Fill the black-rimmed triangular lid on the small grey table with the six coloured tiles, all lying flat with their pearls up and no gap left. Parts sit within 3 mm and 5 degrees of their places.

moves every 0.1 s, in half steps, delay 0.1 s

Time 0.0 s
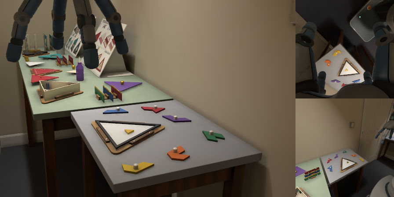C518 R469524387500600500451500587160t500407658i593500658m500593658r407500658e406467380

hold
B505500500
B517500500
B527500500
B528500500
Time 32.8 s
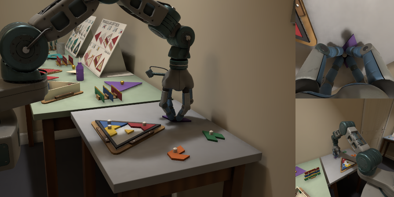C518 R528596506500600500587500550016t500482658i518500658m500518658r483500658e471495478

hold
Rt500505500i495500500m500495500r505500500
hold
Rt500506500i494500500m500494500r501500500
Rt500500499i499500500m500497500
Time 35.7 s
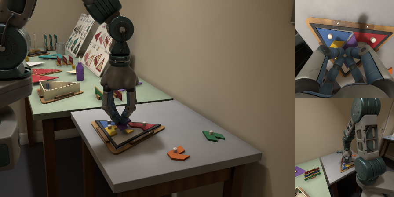C518 R482588476500600499570499429008t500487658i514500658m500513657r487500657e433472466

R500510500
R500512500
R501512498
R500512500
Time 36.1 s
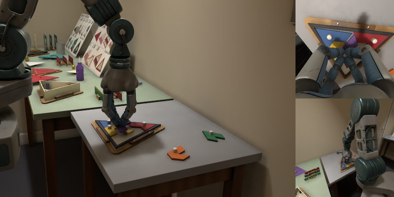C518 R482591476500600499570500429008t500487658i514500657m500513657r487500657e435472466

R500510500m501496498
R500510500m501496498
R500510500m501496498
Rm501496498
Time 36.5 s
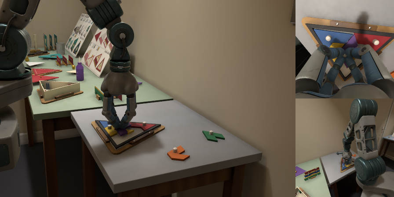C518 R482593476500600499570500429008t500487657i514500657m500514657r487500657e437473466

R500502500502498501500m501496498
Rm501496498
R501500498500498500500m501496498
Rm502496498
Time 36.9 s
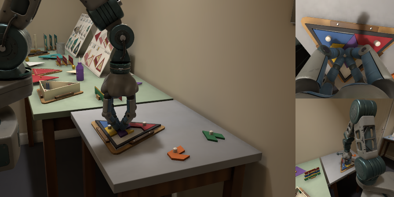C518 R482594476499600500571500430008t500487657i514500657m500513657r487500657e437473466

Rm502496498
Rm502496498
Rm502496498
Rt500501499i498500499m501498499r502500499
Rt500499500i501500500m500501500r499500500
Rt500498500i502500500m500503500r497500500
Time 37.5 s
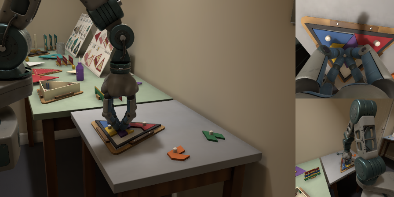C518 R483594476500600500571500430009t500486657i514500657m500514658r487500657e437473466

Rt500497500i503500500m500503500r497500500
hold
Rt500498500
R500498500m500501500r499500500
R500494500
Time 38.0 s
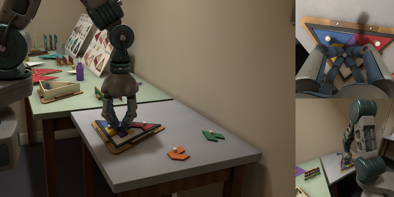C518 R483593476500600500571500430015t500483657i517500657m500517658r484500657e437473466

R503486500
R507478501
R528474499500498500500
R557476499500494500500
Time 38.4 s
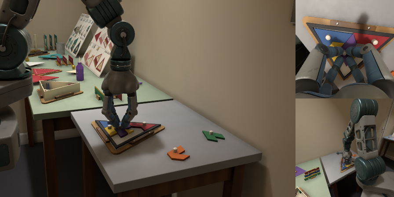C518 R484590476500600500572500430016t500483658i517500657m500517657r483500657e436472466

R592482499500490500500
R624490501500486500500
R642496500500486500500
R650500500500484500500
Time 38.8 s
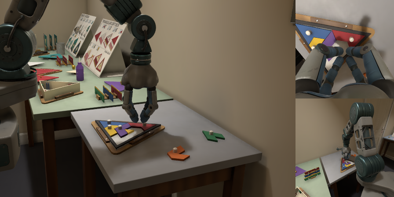C518 R505587476500600499577500436016t500483658i517500657m500517657r483500657e452478465

R652502500501484498500
R652508500501484498500
R640516500501486498500
R618520501501488498500
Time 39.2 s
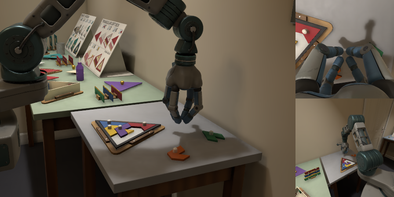C518 R536588476499600499583500445016t500483658i517500657m500517657r483500657e476492463

R584518500502490497500
R550514501
R523508500
hold
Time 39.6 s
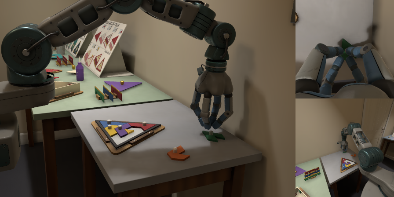C518 R552591476499600500586501450016t500483657i517500657m500517658r483500657e486502461

R502500501
hold
hold
R500510500
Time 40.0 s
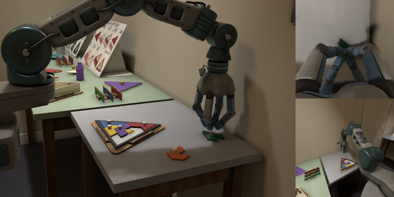C518 R552591476500600500586500449016t500483658i517500657m500517658r483500657e486502461

R500518500
R500522500
R500520500
R500516500
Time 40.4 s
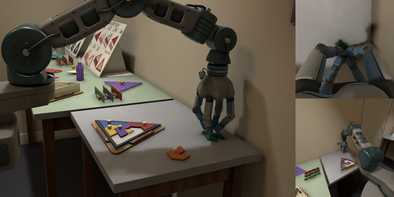C518 R552594476500600500586500449016t500483658i517500657m500517658r483500657e486503461

R500510500
R500504500
hold
hold
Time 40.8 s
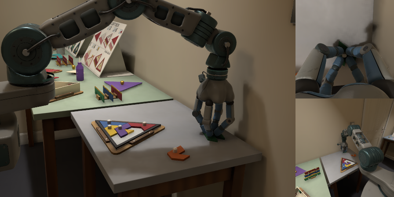C518 R552596476500600500586500449015t500483657i517500657m500517657r483500657e487504461

Rt500505500i495500500m500495500r504500500
hold
Rt500505500i495500500m500495500
Rt500500499i495500500r499500500
Rt500502498i497500498m500497498r503500498
R500504500t500506497i493500496m500493496r508500496
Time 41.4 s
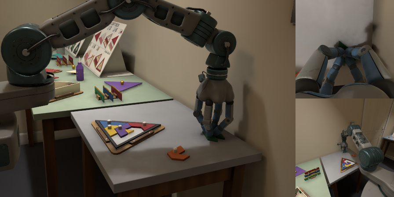C518 R552596476500600500586500449008t500486657i513500658m500513658r485500657e487504461

R500500500t500506498i494500496
R500494500
R496482499500494500500t500504498
R488468496500486500500
R472460493500472500500
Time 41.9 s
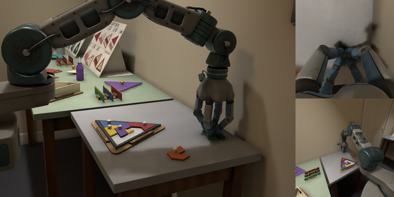C518 R552594476500600500588500452007t500487657i512500657m500513657r486500657e485501461

R456462488500456500500
R435470482500436500500e446442498
R416480477499416502500
R402490476499402502500
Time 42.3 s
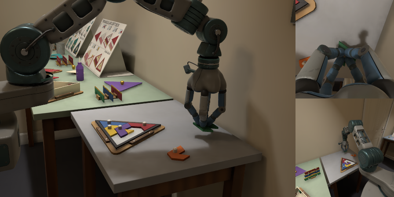C518 R541587473501600501599499487007t500487657i512500657m500513657r486500657e475489460

R397496473499394502500
R395498471499392502500
R394500473499392502500
R394500473499392502500
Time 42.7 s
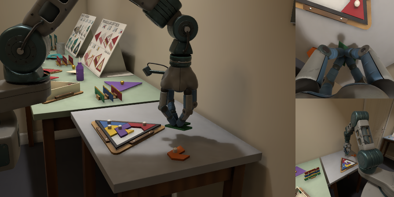C518 R519586468501600500580499560007t500487657i512500657m500513657r486500657e459477458

R394500470499392502500
R397500473499396502500
R403504475499400502500
R418506479499414502500e445484492
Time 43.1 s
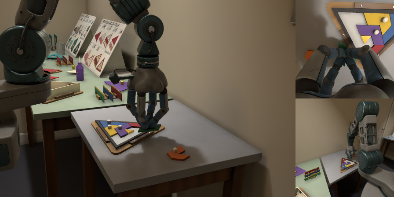C518 R500586463501600501525499597007t500487657i512500657m500513657r486500657e448471455

R435510482499432502500e456492501
R453510489499452502500e471496508
R472506493499472502500e484500508
R487502497499488502500
